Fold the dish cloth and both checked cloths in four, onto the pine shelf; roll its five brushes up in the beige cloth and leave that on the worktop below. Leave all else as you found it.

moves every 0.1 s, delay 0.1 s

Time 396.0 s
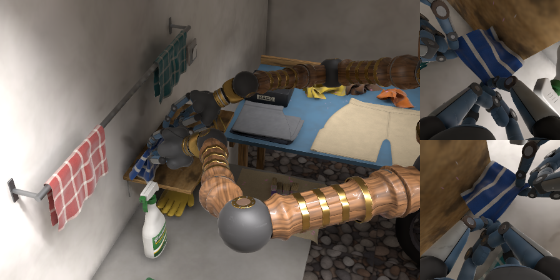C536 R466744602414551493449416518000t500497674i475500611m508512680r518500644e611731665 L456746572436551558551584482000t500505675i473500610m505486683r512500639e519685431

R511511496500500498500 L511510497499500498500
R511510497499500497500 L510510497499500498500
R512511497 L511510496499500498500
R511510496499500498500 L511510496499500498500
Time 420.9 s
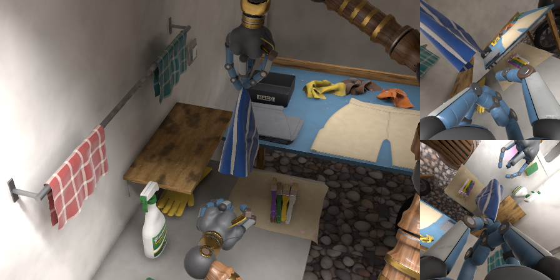C536 R524686570492600502406492532000t500497674i475500611m508513680r518500644e587645650 L515767531531521593595500468045t500530675i473500610m500465679r512500639e580772412

hold
hold
hold
hold
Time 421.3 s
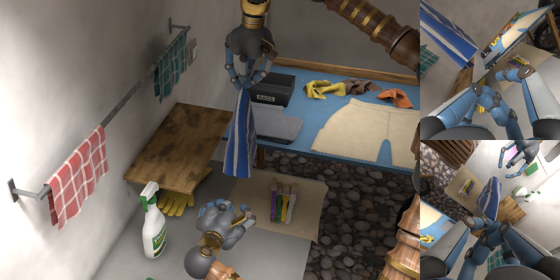C536 R524686570492600502406492532000t500497674i475500611m508513680r518500644e587645650 L515767531531521593595500468045t500530675i473500610m500465679r512500639e580772412

hold
hold
hold
hold
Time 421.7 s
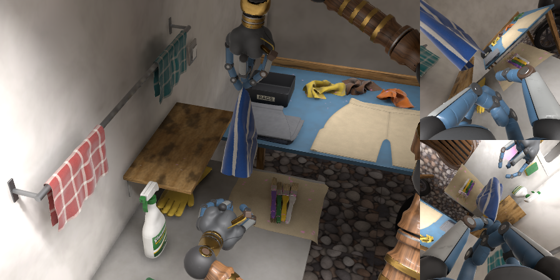C536 R524686570492600502406492532000t500497674i475500611m508513680r518500644e587645650 L515767531531521593595500468045t500530675i473500610m500465679r512500639e580772412

hold
hold
hold
Le499502506
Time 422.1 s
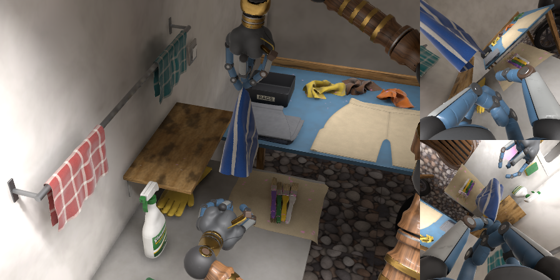C536 R524686570492600502406492532000t500497674i475500611m508513680r518500644e587645650 L515767531531521593595500468045t500530675i473500610m500465679r512500639e580772412

Le502509515
Le504514522
Le504515524
Le504513523
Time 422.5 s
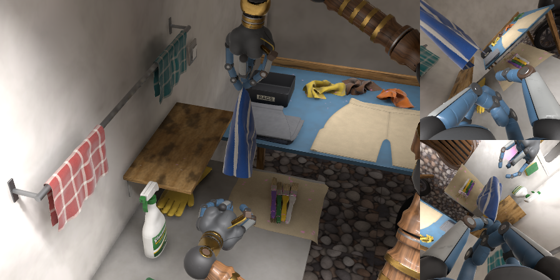C536 R524686569492600502406492532000t500497674i475500611m508513680r518500644e587645650 L515767531532521593595500468045t500530675i473500610m500465679r512500639e582776417

Le503511523
Le502510522
Le501509522
Le501507521
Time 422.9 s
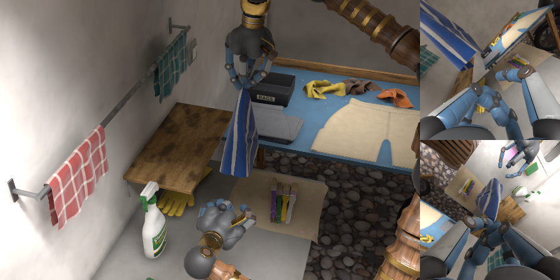C536 R524686570492600502406492532000t500497674i475500611m508513680r518500644e587645650 L515767531532521593595500468045t500530675i473500610m500465679r512500639e586782427

Le501506519
Le500505518
L502499501501499501500e503506516
L503499500502497502500e508506512
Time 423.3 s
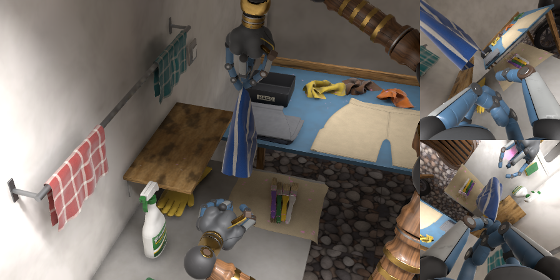C536 R524686570492600502406492532000t500497674i475500611m508513680r518500644e587645650 L515767531531521593595500468045t500530675i473500610m500465679r512500639e588785436

L503500500502496503500
L503499500503494503500
L504499501504494504500
L504499501505493505500
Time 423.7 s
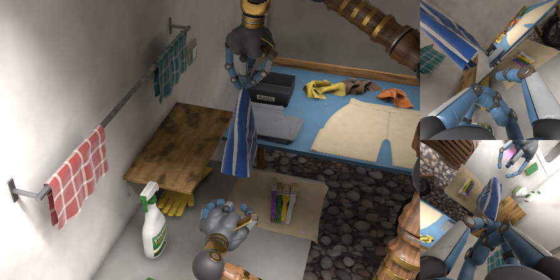C536 R524686570492600502406492532000t500497674i475500611m508513680r518500644e587645650 L515767531523518596597506475045t500530675i473500610m500465679r512500639e594789442

L504500501505493505500
L505500501505492505500
L504500502505491505500
L504499502506491505500
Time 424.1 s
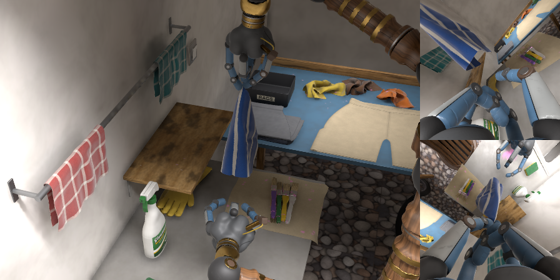C536 R524686570492600502406492532000t500497674i475500611m508513680r518500644e587645650 L516767531510511599598515488045t500530675i473500610m500465679r512500639e605793452

L505500502506491506500
L505501502506490506500
L505500502506490507500
L505500503506490507500
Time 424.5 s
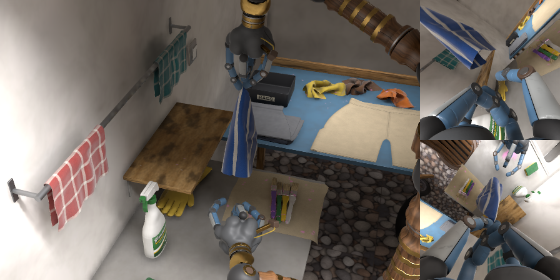C536 R524686570492600502406492532000t500497674i475500611m508513680r518500644e587645650 L517767532495502600597524505045t500530675i473500610m500465679r512500639e619795468

L505500503507489507500
L505500503507489507500
L505500503507489507500
L504501504507489507500
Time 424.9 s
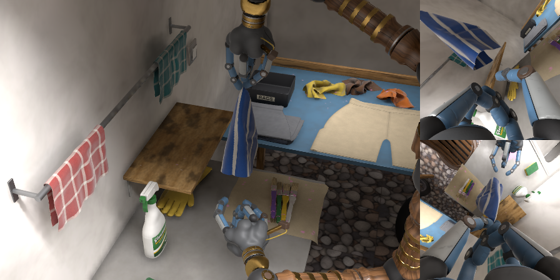C536 R524686570492600502406492532000t500497674i475500611m508513680r518500644e587645650 L518766534478490597591533524045t500530675i473500610m500465679r512500639e632793487

L503501504508488507500
L503500504508488507500
L503500504507489507500
L504500504507489507500
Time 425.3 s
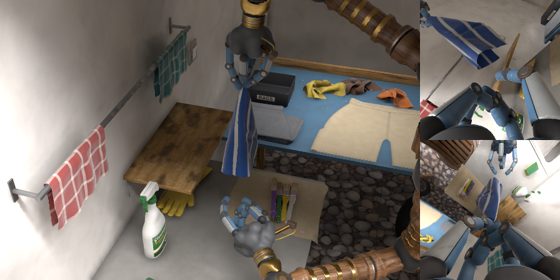C536 R524686570492600502406492532000t500497674i475500611m508513680r518500644e587645650 L519766535463476590581539544045t500530675i473500610m500465679r512500639e643788503

L504499504508488507500
L503498505507489507500
L503497505507489507500
L503497505507489507500
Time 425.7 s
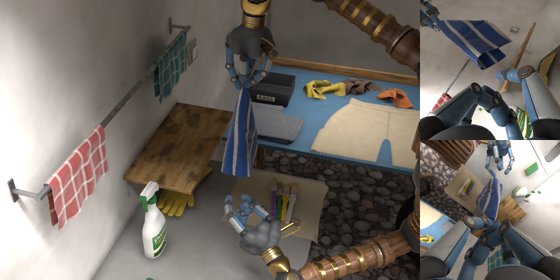C536 R524686570492600502406492532000t500497674i475500611m508513680r518500644e587645650 L519765537452462579568541561045t500530675i473500610m500465679r512500639e650781515

L503497505507490506500
L502496505507491506500e503485522
L503496505506491506500e501485522
L503496505506491505500
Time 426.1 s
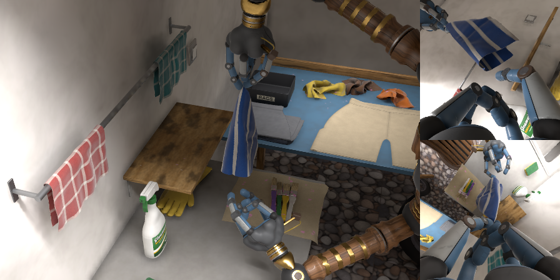C536 R524686570492600502406492532000t500497674i475500611m508513680r518500644e587645650 L520764540445449566553540575045t500530675i473500610m500465679r512500639e654774525

L502496504506492505500
L502496504505493505500
L502497504504493505500
L501497503504493504500
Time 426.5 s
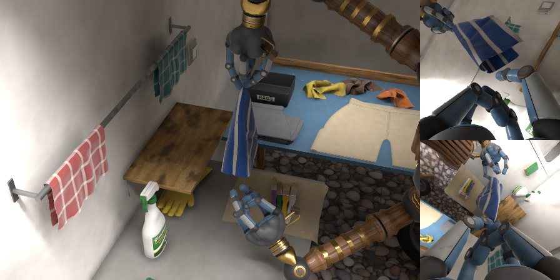C536 R524686570492600502406492532000t500497674i475500611m508513680r518500644e587645650 L521762541442441556542538583045t500530675i473500610m500465679r512500639e654768532

L501497503504494503500
L502497502504495503500
L501498501503497503500
hold
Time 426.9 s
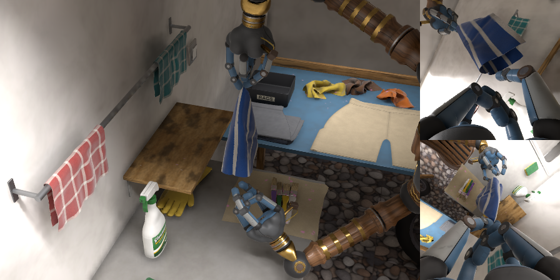C536 R524686570492600502406492532000t500497674i475500611m508513680r518500644e587645650 L521761543441435547532535588045t500530675i473500610m500465679r512500639e654764537

L501499499500500500500
hold
hold
hold
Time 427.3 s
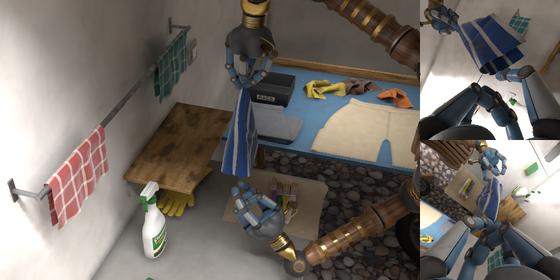C536 R524686570492600502406492532000t500497674i475500611m508513680r518500644e587645650 L521761543441434546530534589045t500530675i473500610m500465679r512500639e653764538

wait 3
L501500498
L500500497
L500500496
hold
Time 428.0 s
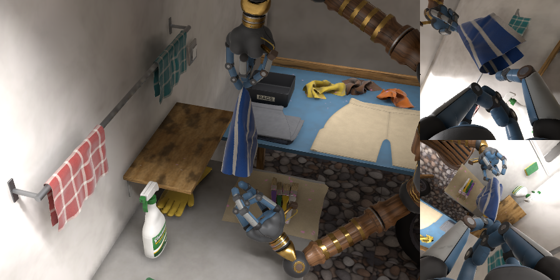C536 R524686570492600502406492532000t500497674i475500611m508513680r518500644e587645650 L521761543441434546531534589045t500530675i473500610m500465679r512500639e653764538

hold
L501499499
hold
L500496500
L500493502
L500490504
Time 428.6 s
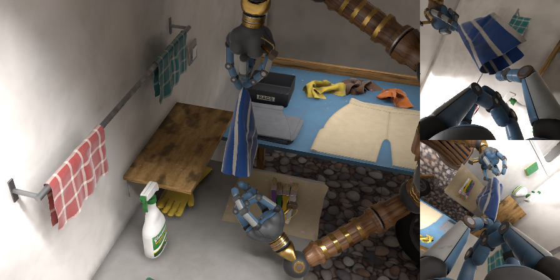C536 R524686570492600502406492532000t500497674i475500611m508513680r518500644e587645650 L521760543441434546531534589045t500530675i473500610m500465679r512500639e653764538

L500488505
L500487506
L500486506
L499486505
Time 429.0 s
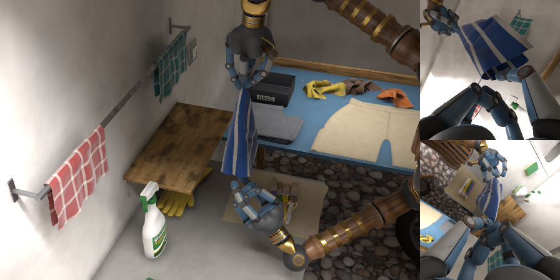C536 R524686570492600502406492532000t500497674i475500611m508513680r518500644e587645650 L520756546441434546531534589045t500530675i473500610m500465679r512500639e655762539

L499487505
L500489504
L500491503e498494507
L500494501e497495506
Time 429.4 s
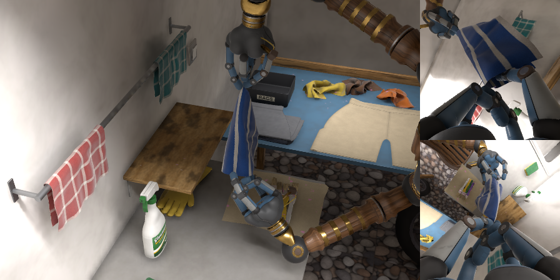C536 R524686570492600502406492532000t500497674i475500611m508513680r518500644e587645650 L520751549441434546531534589045t500530675i473500610m500465679r512500639e656760541

Le498499502
hold
hold
hold
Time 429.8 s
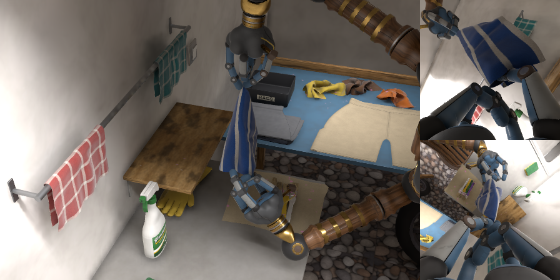C536 R524686570492600502406492532000t500497674i475500611m508513680r518500644e587645650 L519749549441434546530534589045t500530675i473500610m500465679r512500639e655759542

hold
hold
hold
hold
